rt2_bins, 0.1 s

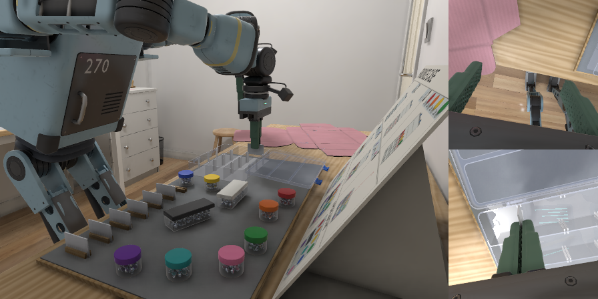R 545 -7 67, 1 0 -100, -16 -99 0, 1. L 472 205 170, 6 -1 -100, -15 -99 0, 90. Base. Camera 698 -790 265, -28 92 -26, 96 29 0

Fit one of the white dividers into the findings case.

0 128 128 123 128 128 128 254 128 128 128 128 128 128 46 128 128 128
